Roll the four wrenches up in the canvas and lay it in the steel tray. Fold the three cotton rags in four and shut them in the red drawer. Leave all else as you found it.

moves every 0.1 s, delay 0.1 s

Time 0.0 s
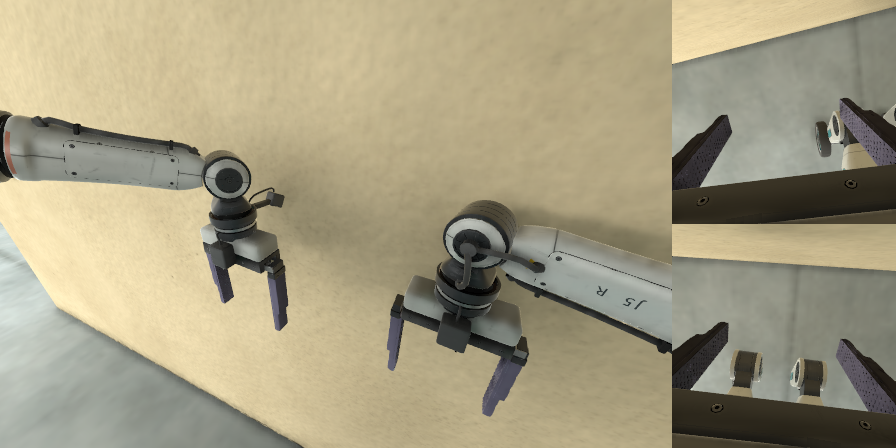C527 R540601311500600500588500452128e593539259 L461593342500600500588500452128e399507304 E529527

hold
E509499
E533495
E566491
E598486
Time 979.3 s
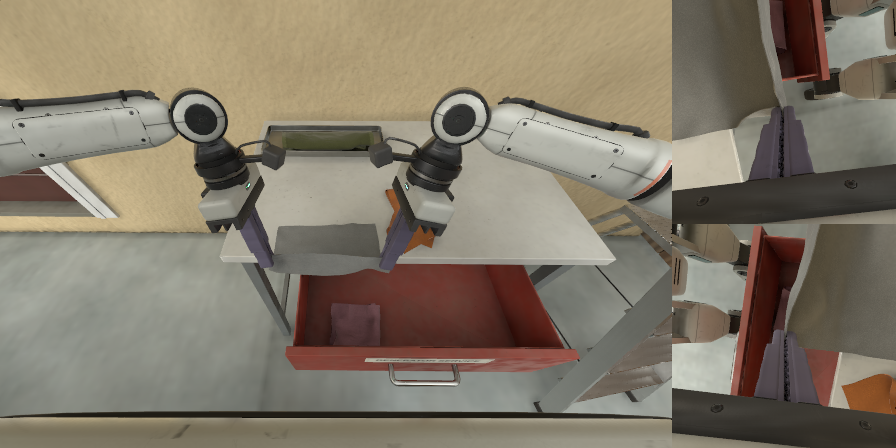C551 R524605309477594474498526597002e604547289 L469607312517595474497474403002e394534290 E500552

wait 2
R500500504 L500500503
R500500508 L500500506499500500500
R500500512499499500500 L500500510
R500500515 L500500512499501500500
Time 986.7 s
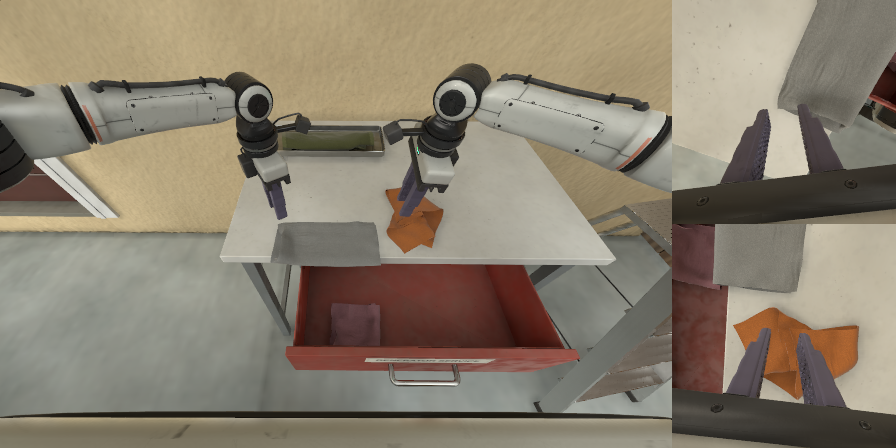C551 R542608347492599511502489599035e604540290 L467616352500600500557500418033e414533301 E500552

R520493488503500501500e523493483 L501499493500483500504e498494498
R521493489503500501500e523493482 L501500492500483500500
R521494489502500502503 L501500492499484499500
R521495488502500502500 L501501492499484499500
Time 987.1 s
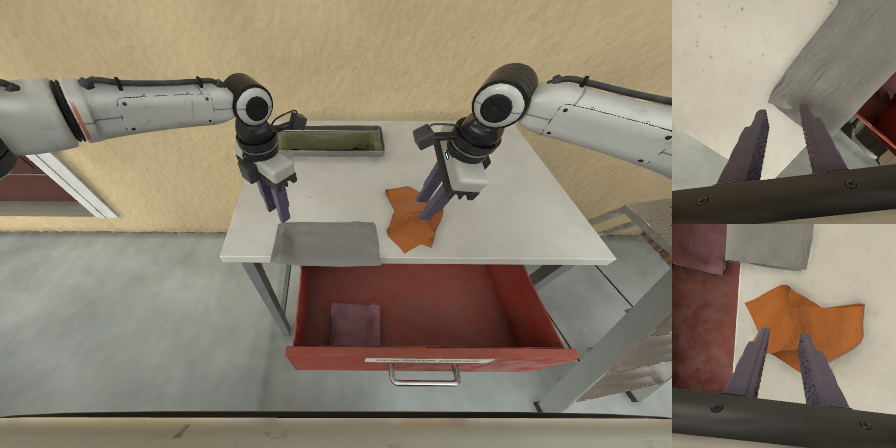C551 R551605342490598516502484599038e614539282 L467615349501600500576499435037e412531300 E500552

R521495488502500502500 L501502492499483500503
R521495489502500502500 L501503492500483500500
R522496489502500501503 L501504492500484499500
R522496489502500501500 L501504492500484499500
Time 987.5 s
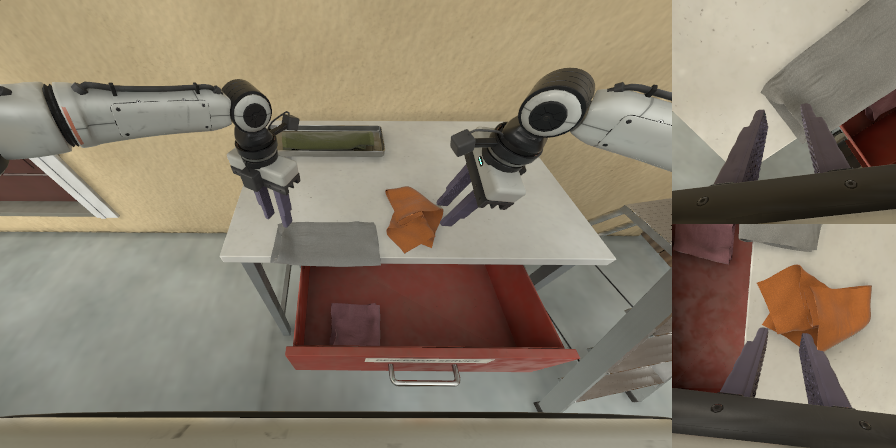C551 R561603337488597519502481598041e623538272 L468617345502600500590499456040e410531299 E500552

R522496489502500502500 L501505492499483499504
R523497489502499502500 L502506491499483499500
R523497489503500502504 L502506491500484499500e496498498
R522498490 L501506492500485499500
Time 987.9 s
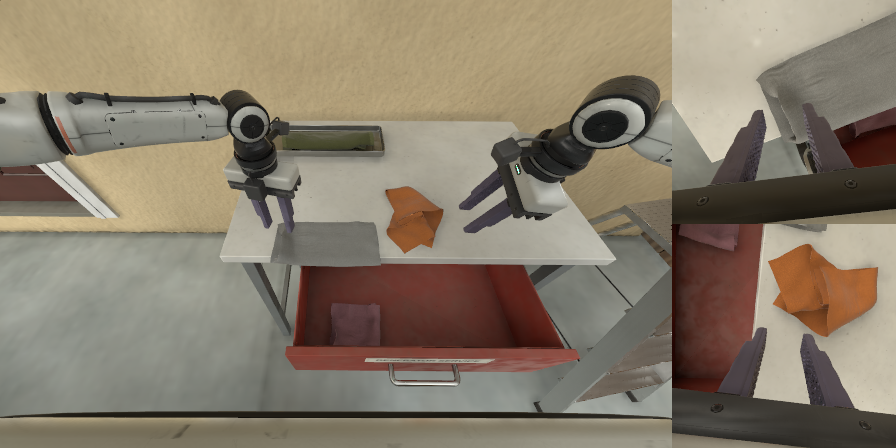C551 R569602333485596523503478597045e629538263 L468619342503600500597497477044e408532298 E500552

R520499491502500501500 L500506493499486499500
R515499493 L501506494499488500500
R512499495501500501500 L501504495500492500500
R507500497 L501502497500496500500
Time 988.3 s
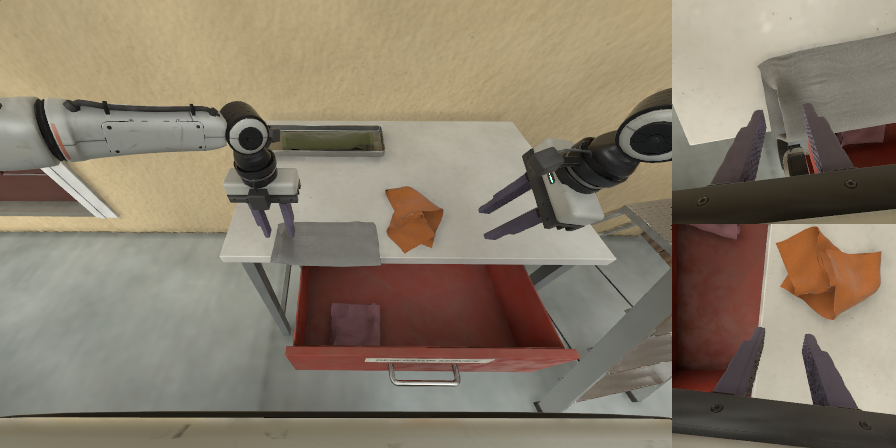C551 R577601329483595525503475597045e633537253 L469621339503600500600497497044e407532298 E500552

hold
hold
hold
L500502500
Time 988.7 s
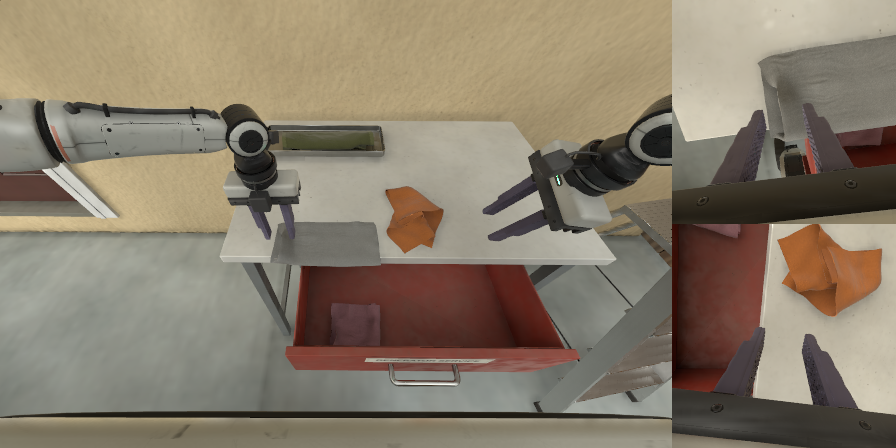C551 R578601329483595526503474597045e634537251 L469621338503600500600497499044e407532298 E500552

L499504500
L499507501
L499508501
L500509501
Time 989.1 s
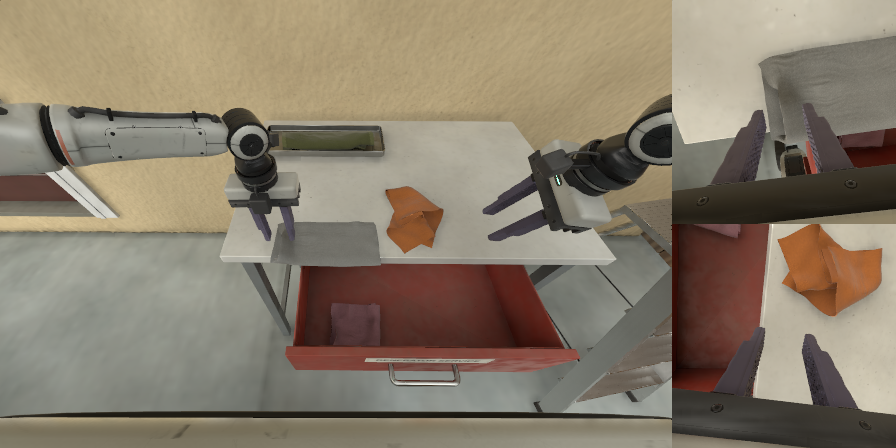C551 R578601329483595526503474597045e634537251 L468624338503600500600497499044e407534298 E500552

L500510501500500499500
L499510501
L498510501
L499510501
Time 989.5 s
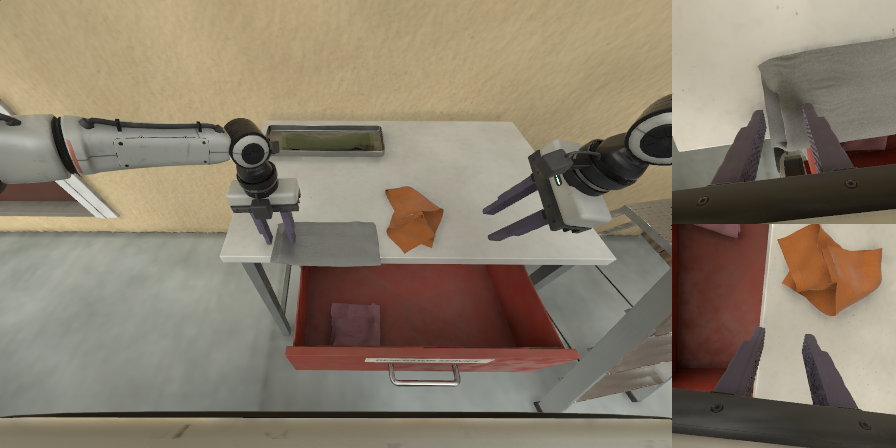C551 R578601329483595526503474597045e634537251 L468628339504600500600496499044e407536298 E500552

L500509500
L500507500
L500505501
hold
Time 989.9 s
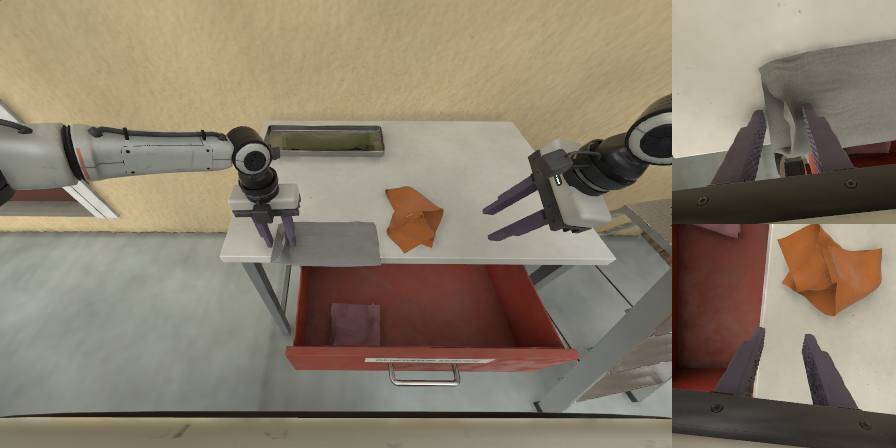C551 R578601329483595526503474597045e634537251 L468631339504600500600496499044e408538298 E500552

hold
hold
L501503501500500499495
L502503501
L503503501500500498490
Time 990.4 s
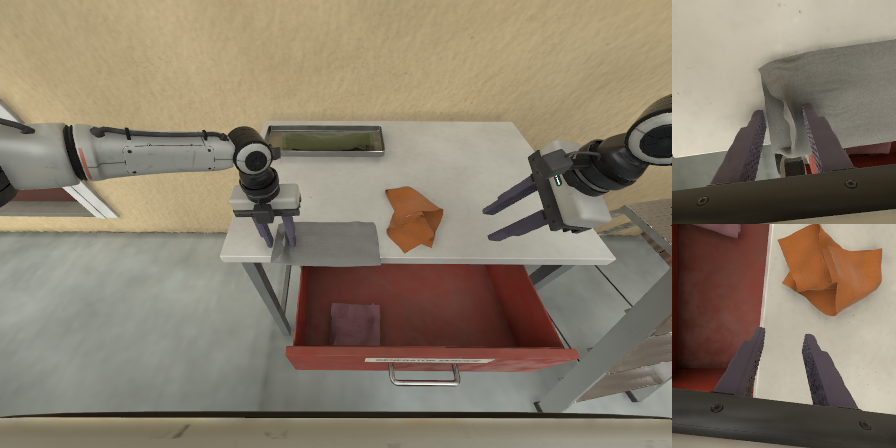C551 R578601329483595526503474597045e634537251 L468631339504600500600496500041e408538299 E500552

L504503500
L505503500500501498493
L506503500500501498500
L506503500500500497493
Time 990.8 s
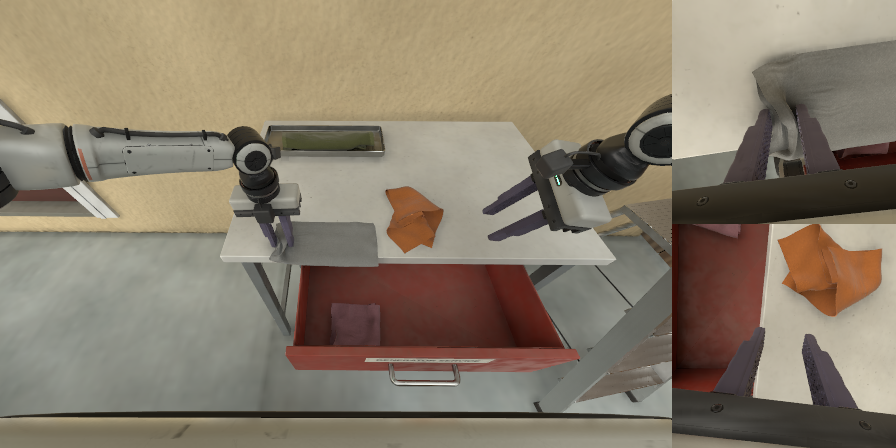C551 R578601329483595526503474597045e634537251 L469631339505600500600495499029e408538298 E500552

L507503500
L505503499500500497495
L506503499500501496500
L506503499500501496494
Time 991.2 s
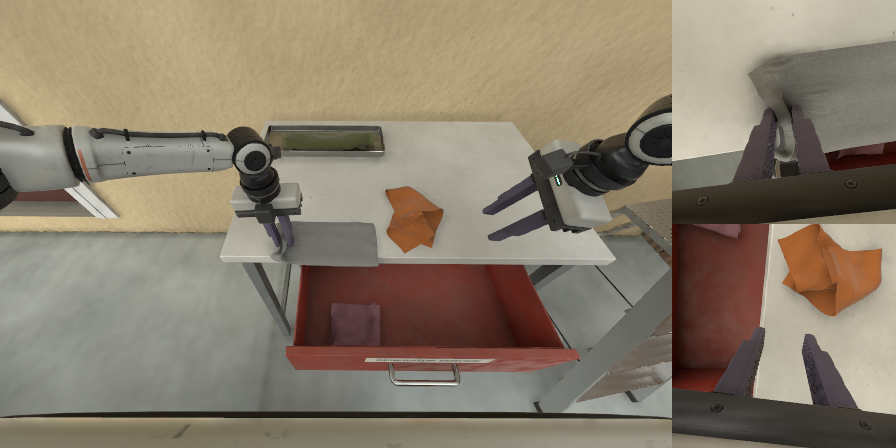C551 R578601329483595526503474597045e634537251 L470631339508600500600492499020e407538298 E500552

L507503499500500495500
L507503499500500495496
L507504499500500496500
L506504499500500497500
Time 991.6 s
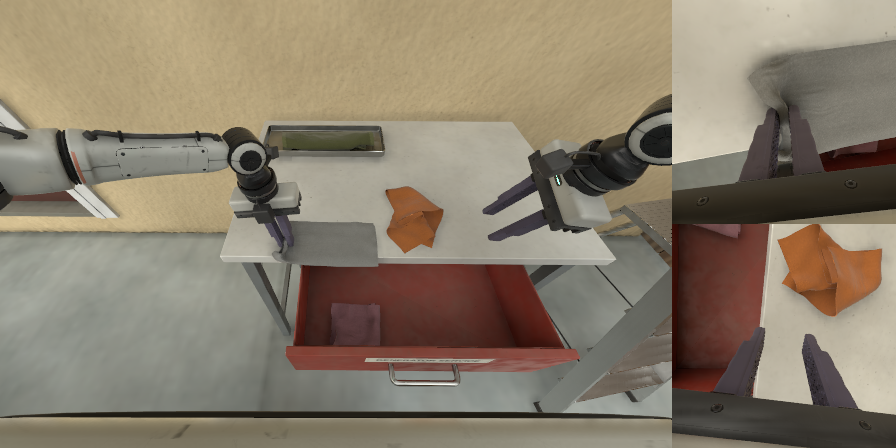C551 R578601329483595526503474597045e634537251 L471631340512599500599488499013e406539297 E500552

hold
hold
hold
L507503499500500497494e500499500
L508503499500500497493
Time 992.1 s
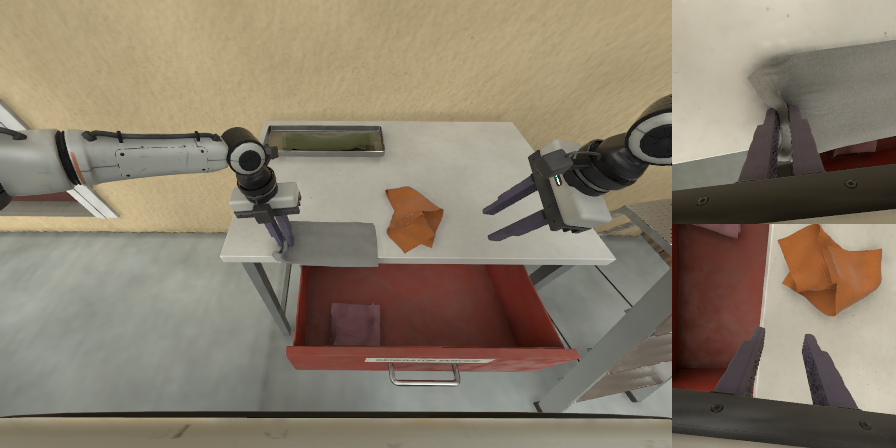C551 R578601329483595526503474597045e634537251 L471631340512599500599488499013e406539297 E500552

L506503499500500498494
hold
L504503499500500499495
hold
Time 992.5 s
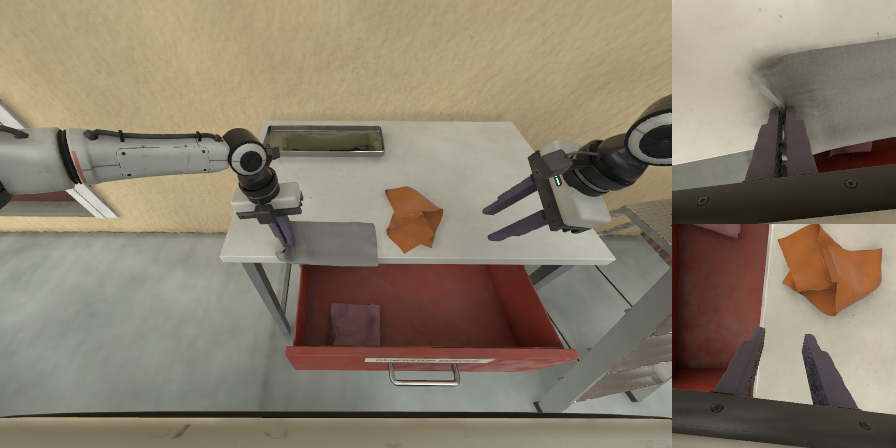C551 R578601329483595526503474597045e634537251 L472631339513599500599487499006e406539298 E500552

hold
hold
L500502500499500499490
hold
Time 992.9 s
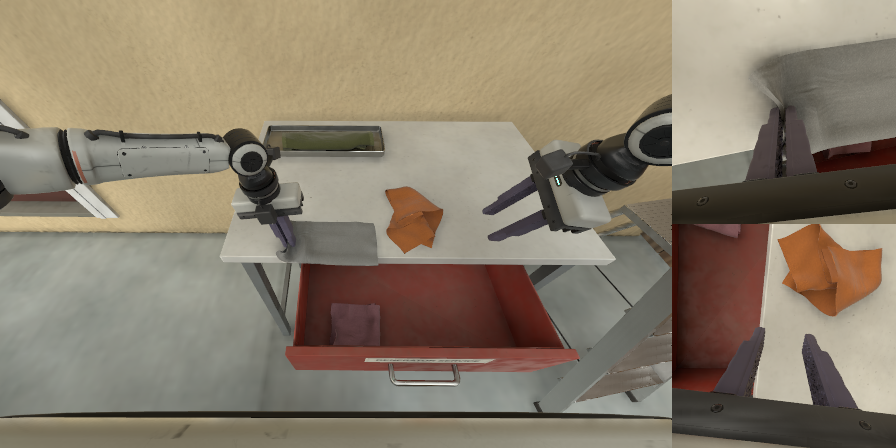C551 R578601329483595526503474597045e634537251 L473631339514599500599486499004e406539297 E500552

hold
hold
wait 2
L499500500500500501500
L499497500500500502500
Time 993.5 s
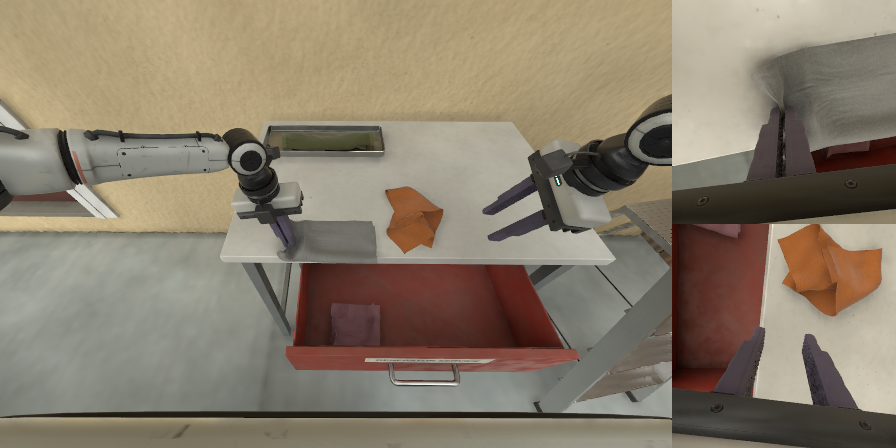C551 R578601329483595526503474597045e634537251 L473631339514599500599486499004e406539297 E500552

L499493499500500502500
L499489500500500502500
L500487500500500503500
L501487500
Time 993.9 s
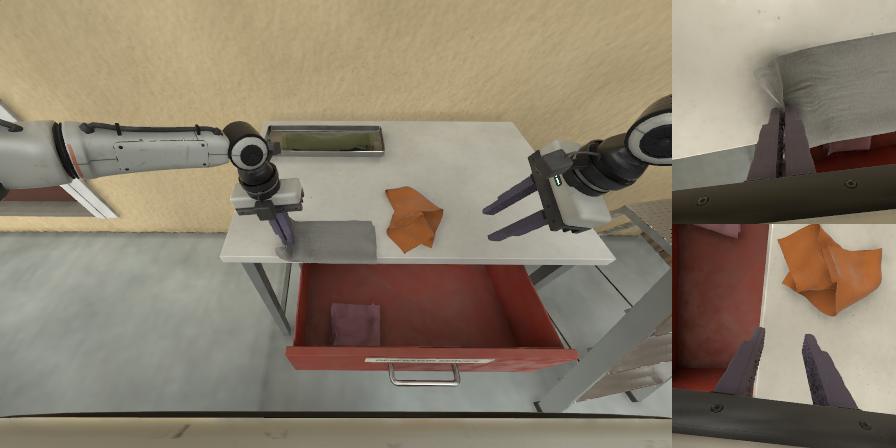C551 R578601329483595526503474597045e634537251 L473627339511599500599489499004e407536298 E500552

L503487500501500502500
L504487500
L505488500501500502500
L505489500
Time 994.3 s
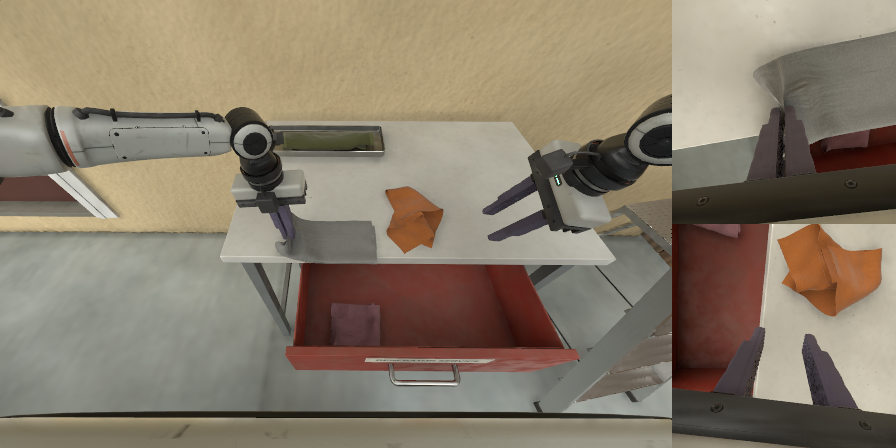C551 R578601329483595526503474597045e634537251 L474621339509600501600491499004e408533298 E500552

L505491500
L504494500500500501500
hold
hold
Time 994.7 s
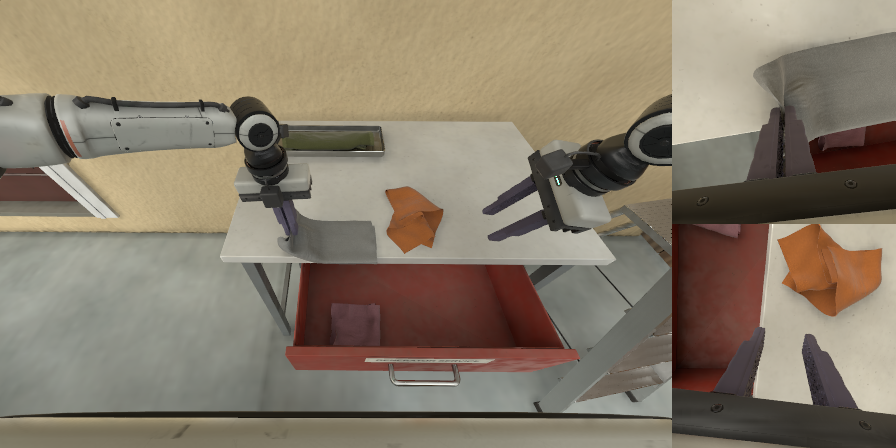C551 R578601329483595526503474597045e634537251 L476618339507600502600493499004e410532299 E500552

hold
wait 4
L503497499500500501500
L506493499501500503500
R500500500 L510488500501500504500
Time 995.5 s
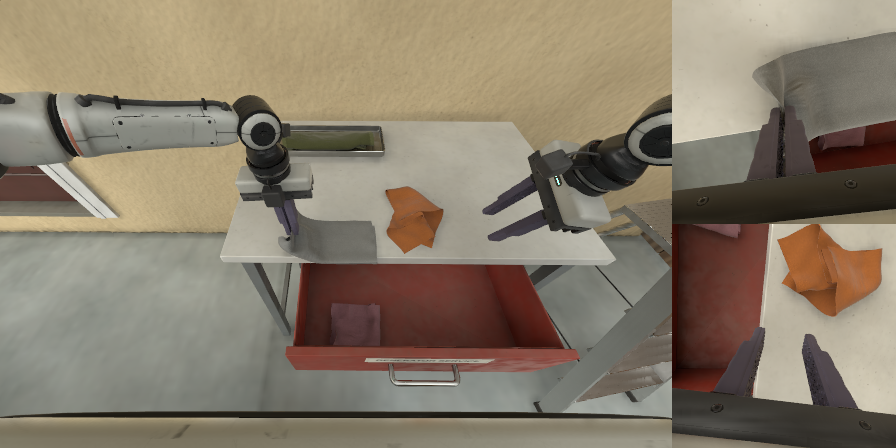C551 R578601329483595526503474597045e634537251 L477617339505600502600495499004e411531300 E500552

L512486501501500505500
L514486500502500505500e520488506
L517488500502500506500e524487506
L518493500502500506500
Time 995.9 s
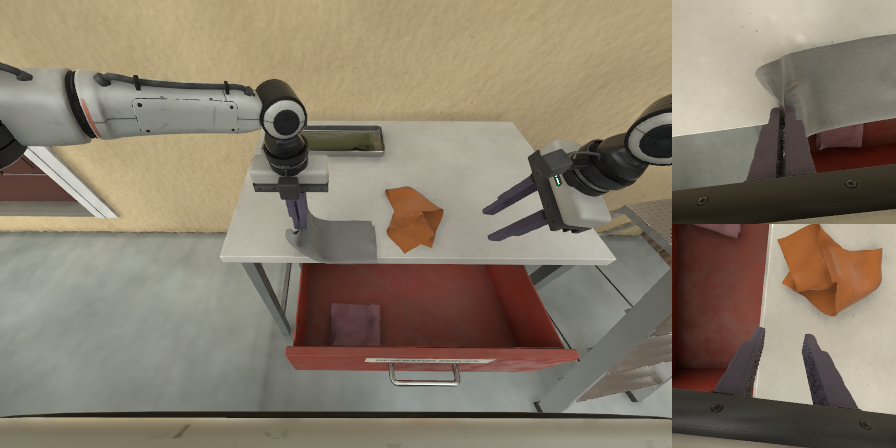C551 R578601329483595526503474597045e634537251 L483611339498600504600503499004e420526302 E500552

L519497500502500506500
L519500500502500506500
L520500500503500507500
L521500500503499507500
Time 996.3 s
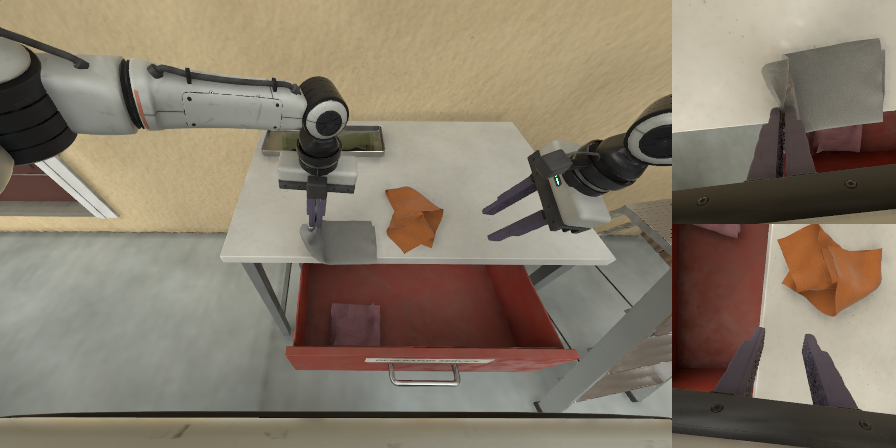C551 R578601329483595526503474597045e634537251 L492611339488599508599512499004e433525304 E500552

L521500500503500506500
L521501500502500506500
L520503500502500505500
L520506500502500504500
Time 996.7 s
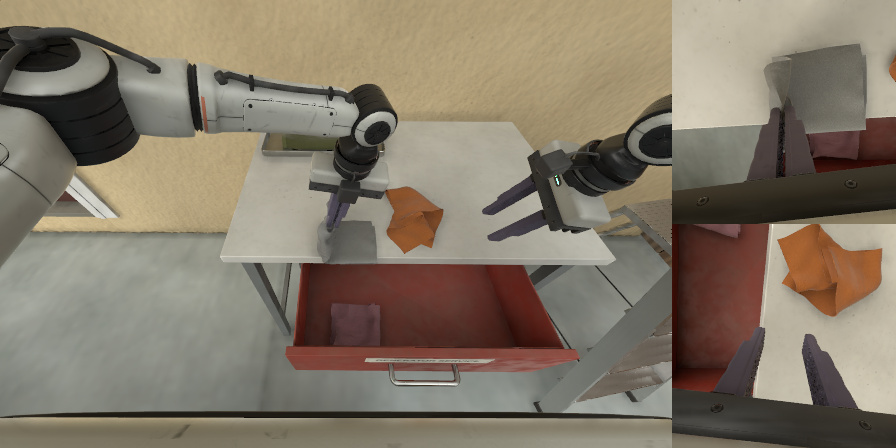C551 R578601329483595526503474597045e634537251 L500611339480597510598520500004e444526305 E500552

L519509500502500503500e527503496
L519511500502500503500e527505495
L519513500502500503500
L517515500
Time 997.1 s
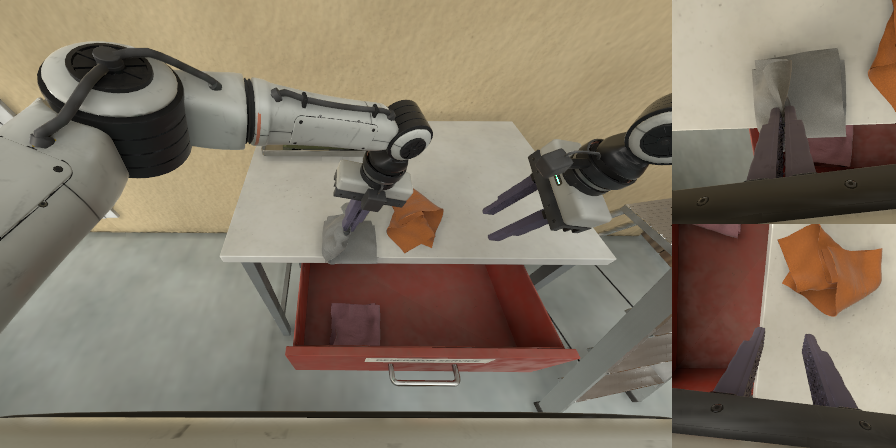C551 R578601329483595526503474597045e634537251 L509616339474596513597526501004e460530302 E500552

L515515500501501501500
L514515500502501500500
L512515500502500499500
L509513500
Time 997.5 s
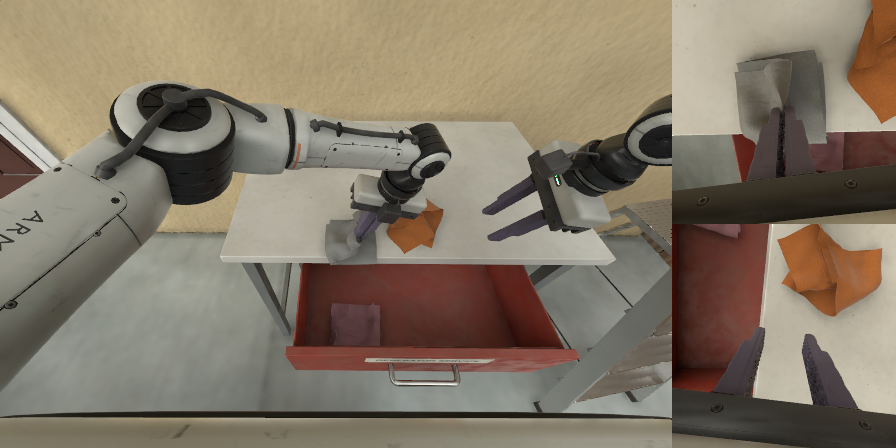C551 R578601329483595526503474597045e634537251 L515622338474595515596527501004e466534301 E500552

L506510500
L503505501
hold
hold
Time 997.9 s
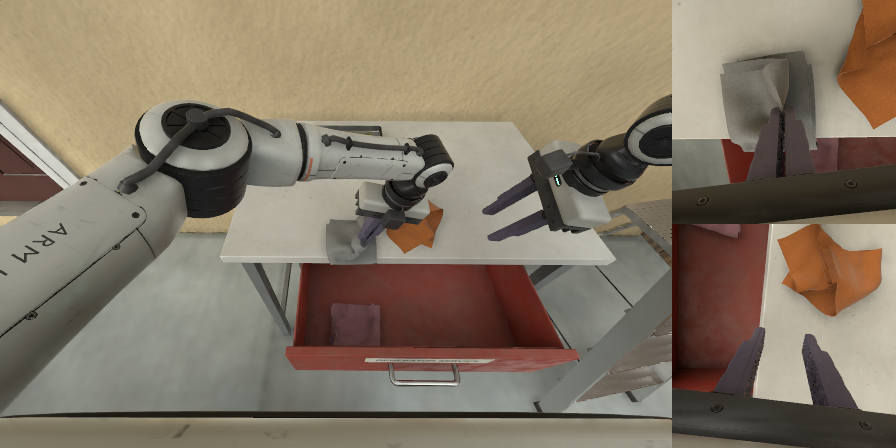C551 R578601329483595526503474597045e634537251 L517625339474595515597526501004e469537299 E500552

hold
L500500500
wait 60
Le495508501
Le492517502
Le491525500
Le490533499
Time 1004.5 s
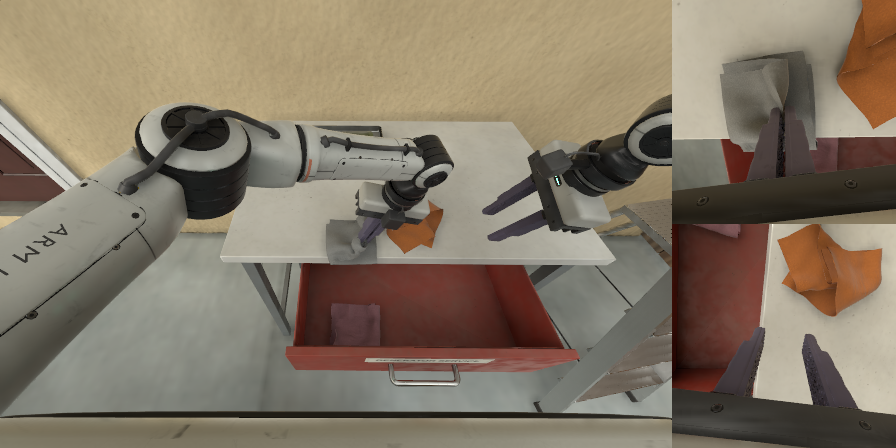C551 R578601329483595526503474597045e634537251 L517625339474595516597526501004e469538300 E500552

L499501501501500500500e492524498
L502502499e498513498
L504504495500500499500
L506505494499500499500
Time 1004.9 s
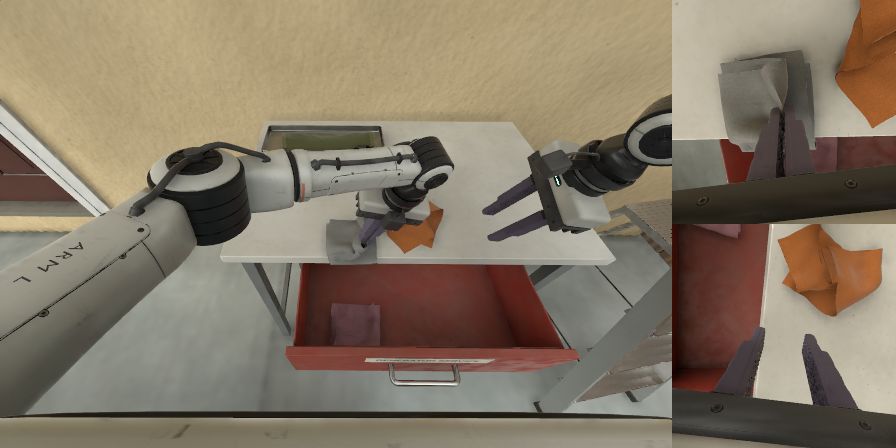C551 R578601329483595526503474597045e634537251 L518626337475596516597525501004e466549299 E500552

L506505495498500498510
L504505496498500497508
L501503497498500496516
L499502498497500495500
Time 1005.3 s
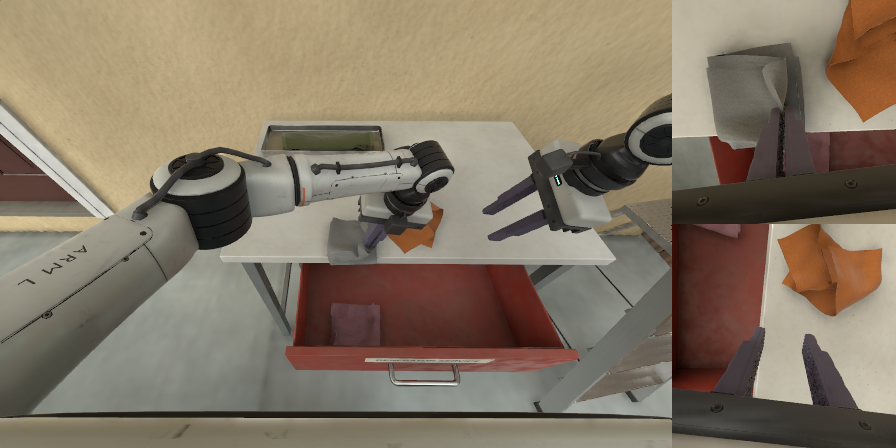C551 R578601329483595526503474597045e634537251 L520627336478597513598522500004e466550299 E500552

L499501499497500495500
L503501499498500495500
L506501499499500495500
L508501498499500495500
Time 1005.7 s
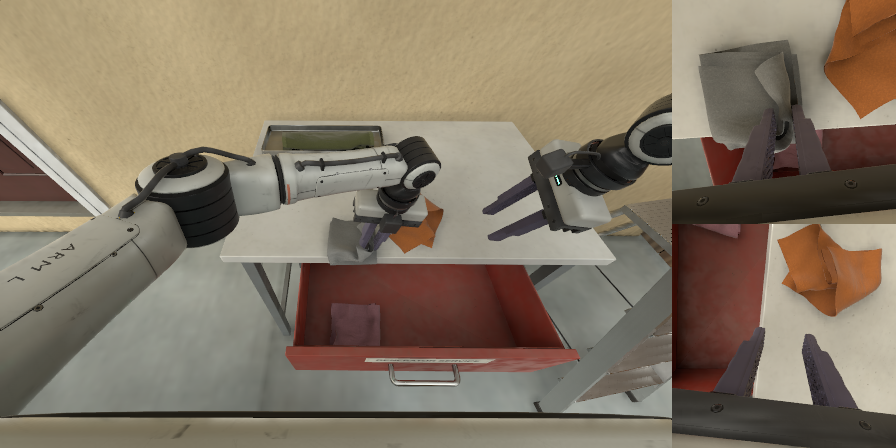C551 R578601329483595526503474597045e634537251 L521628335487599510599513500020e461551300 E500552

L510501498499500494500
L512501498499500494500
L514501498500500495500
L517500497500500495500
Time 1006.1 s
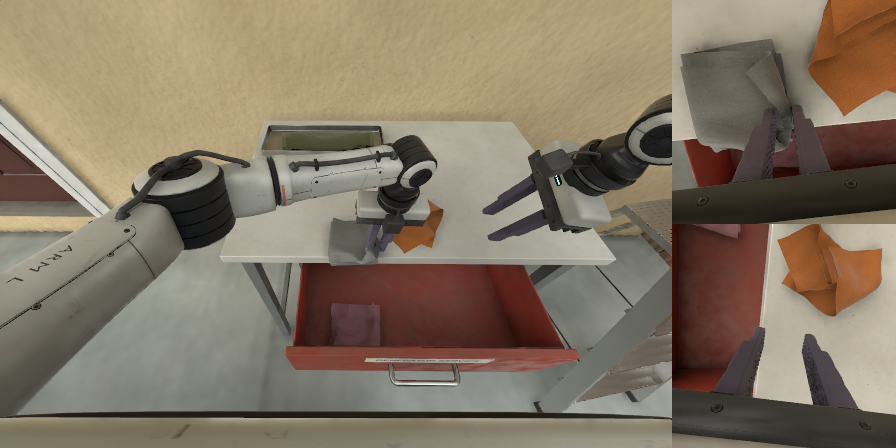C551 R578601329483595526503474597045e634537251 L526628334495599509600505500020e460553300 E500552

L519500497500500494500
L516500499500501494500
L511500499500501495500
L506497499500500497500
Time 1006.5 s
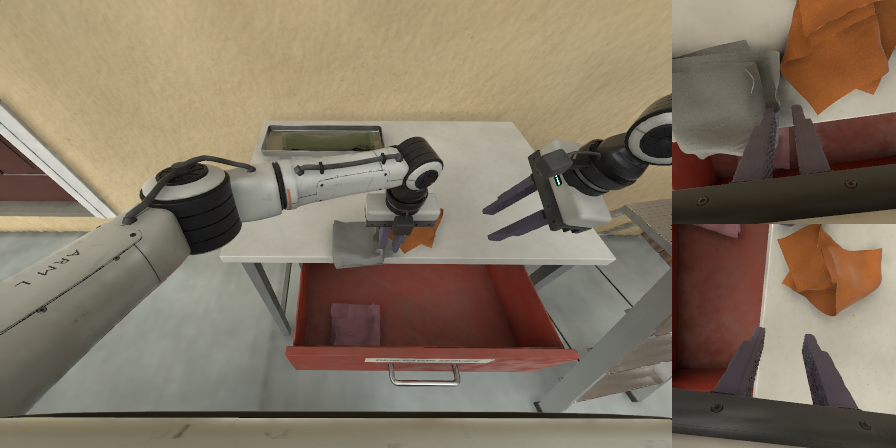C551 R578601329483595526503474597045e634537251 L533628333503600509600497499020e461554299 E500552

L502494500
L500489500500500499500
L500486500500500499503
L499483500500500499503e496489504
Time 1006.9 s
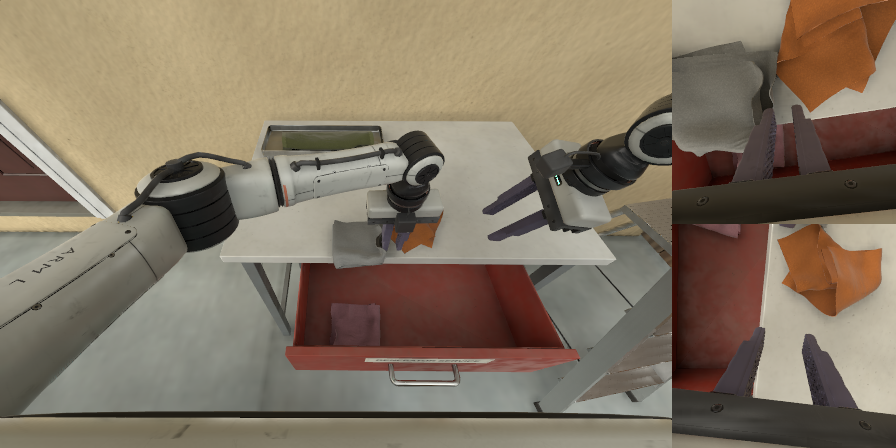C551 R578601329483595526503474597045e634537251 L533625333505600509600495499020e460553300 E500552

L499482500500500500503
L499484500500500500503
L499487500500500500503
L499493500
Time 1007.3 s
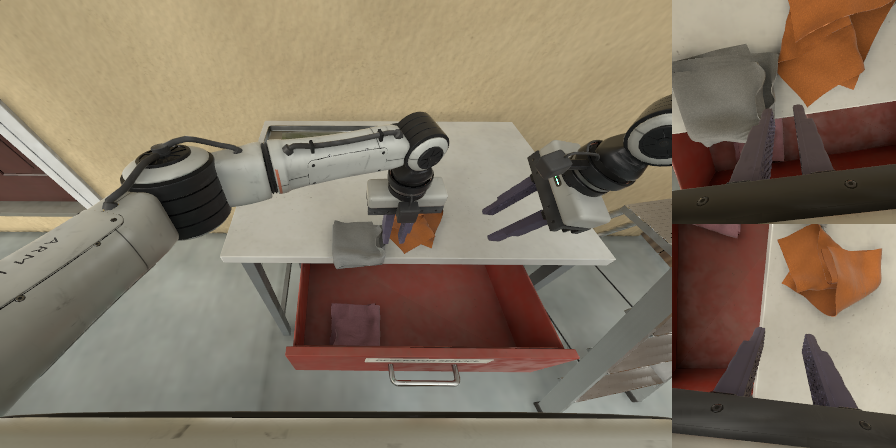C551 R578601329483595526503474597045e634537251 L533617333505599509600495499023e458549301 E500552

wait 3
L500500500
hold
hold
R497501499501500500500 L495498501500501500500
R493502497503500501500 L489496502500503500500
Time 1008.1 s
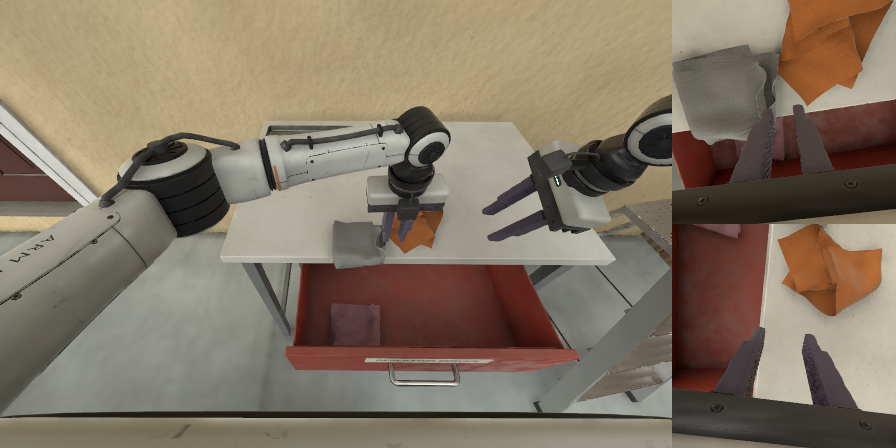C551 R578601329483595526503474597045e634537251 L533617333505599509600495499023e458548302 E500552

R489503495504499501500 L483494503499505500500
R486504494505499501500 L480493503499506500503
R484505493506500501500 L477492503499506499500
R483506493506500502500 L475492503500507500505
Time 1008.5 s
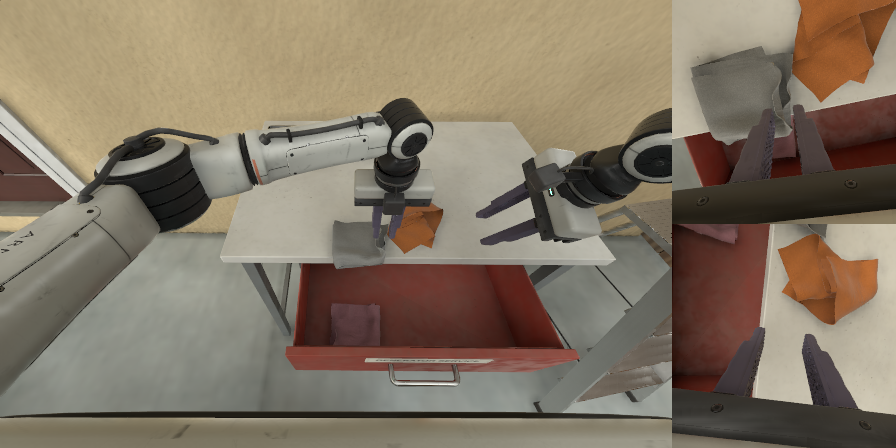C551 R573603326482593532503468595045e635538248 L525614335506600508599495491023e448548303 E500552

R481506493506499502500 L474493503500507500500
R481506493506499502500 L475493502499507500500
R480506493506499502500 L475494502499507501500e478494501
R480506494506499501500 L475495502499507501503
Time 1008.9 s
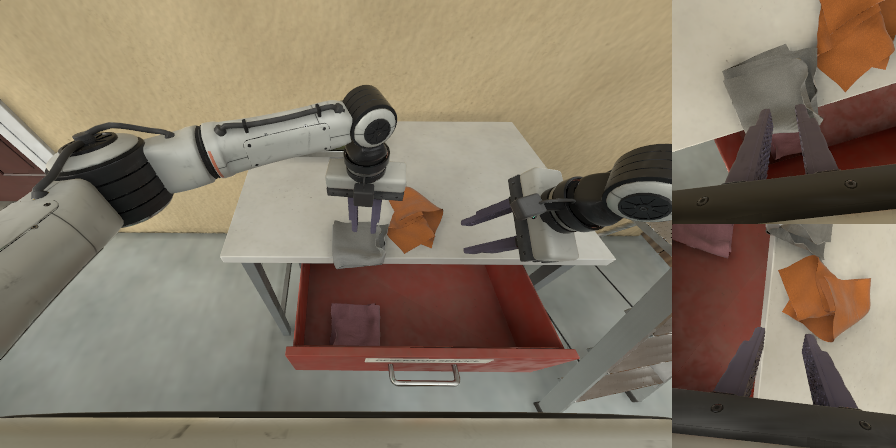C551 R566605324479589540503460592045e635539247 L515611336507600507598494482028e440547304 E500552

R479507494507499500500 L475495502499508500500
R478507494508499499500 L475496502499510500500
R478508494508498498500 L475497502499511501500
R477509494508498497500e492509519 L475497501499512501504
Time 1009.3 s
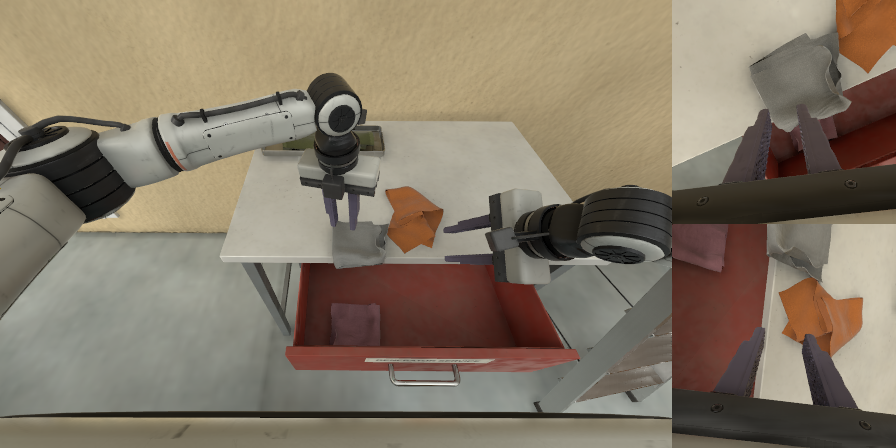C551 R555608321479584550501449586045e634543251 L503609337508600505594494467031e428545303 E500552

R476509494508498496500e489513523 L475497501500513500500
R475508495509498496500e485519525 L474497500500513500500
R475509495509498496500 L475498499499512501500
R475509495509498496500 L476498500499512501504
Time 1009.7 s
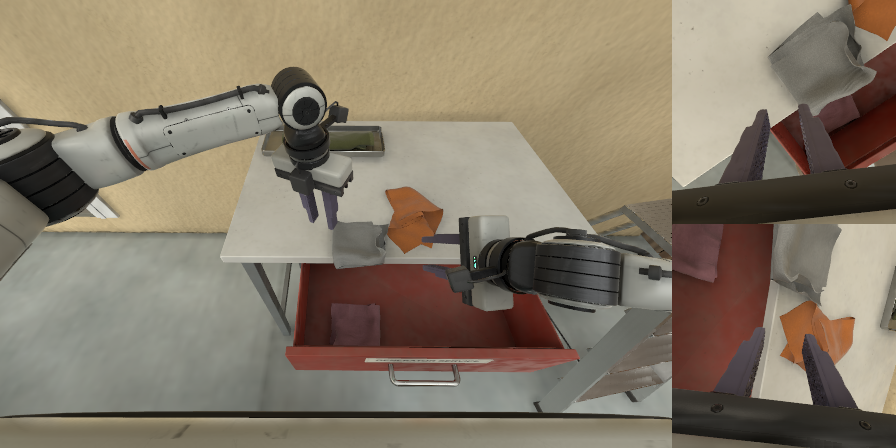C551 R545612318482578560496439579045e628550261 L491607337508600503586494450035e418545301 E500552

R476509496509498496500 L477498500500513501500
R476508496509498496500 L478499499500513500500
R478508497509498496500 L480499499499513500500
R479509498508499497500 L481500500499513501500
